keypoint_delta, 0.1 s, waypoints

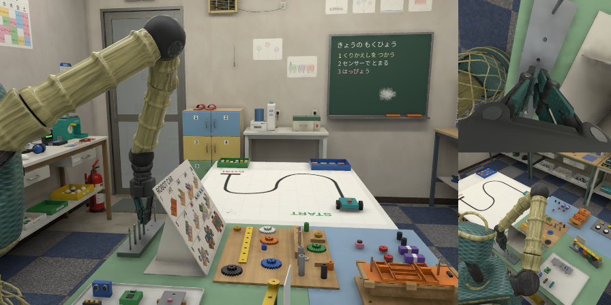R -311 493 1368, 0 100 0, 99 0 -13, 7. Base. Camera 1309, 0 18 98, 100 1 0

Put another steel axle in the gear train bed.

R500501500487499502513499498 B500500500
